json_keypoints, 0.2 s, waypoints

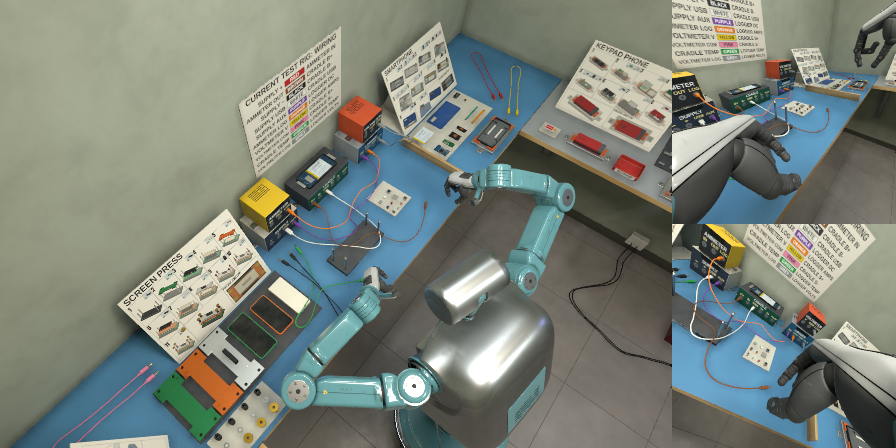R 468 -308 223, 0 4 -100, 100 -7 0, 11, tips 15 28 124, 15 65 125, 7 44 74. L 430 34 123, -22 -58 -79, -93 36 -1, 11, tips 15 -28 124, 15 -65 125, 7 -44 74. Base. Camera 71 574 1474, 40 -36 -85, -68 -74 -1
{"right": {"points": [467.6, -312.6, 343.2, 452.3, -307.3, 223.3, 483.3, -309.3, 223.3], "thumb": [14.7, 28.5, 124.2], "index": [15.4, 65.3, 125.4], "middle": [6.6, 43.8, 74.0]}, "left": {"points": [455.6, 103.7, 217.5, 415.0, 40.0, 123.0, 444.3, 28.8, 123.2], "thumb": [14.7, -28.2, 124.1], "index": [15.4, -65.5, 125.5], "middle": [6.6, -43.6, 73.7]}, "base": [0.0, 0.0, 0.000]}

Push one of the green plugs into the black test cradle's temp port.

{"right": {"points": [468.0, -313.8, 342.8, 452.4, -308.3, 223.0, 483.7, -310.4, 222.9], "thumb": [14.5, 28.0, 124.5], "index": [15.4, 65.9, 125.4], "middle": [6.6, 43.9, 74.2]}, "left": {"points": [455.8, 102.6, 217.6, 415.2, 39.0, 123.0, 444.5, 27.8, 123.1], "thumb": [14.8, -28.1, 124.1], "index": [14.6, -65.2, 125.4], "middle": [6.6, -43.7, 73.4]}, "base": [-5.8, 28.2, -0.021]}
